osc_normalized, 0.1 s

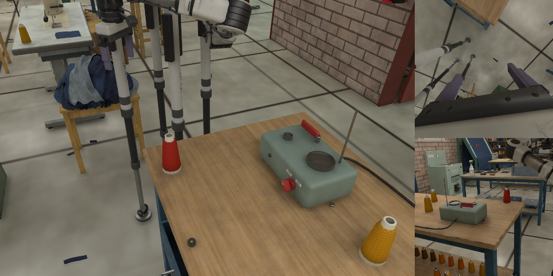R 61 -412 267, 1 -1 -100, -3 -100 1, 102. Camera 685 -1196 671, -31 74 -59, 92 39 0

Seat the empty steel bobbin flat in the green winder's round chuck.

[0.099, -0.086, -0.036, -0.020, -0.027, -0.076, -0.13]
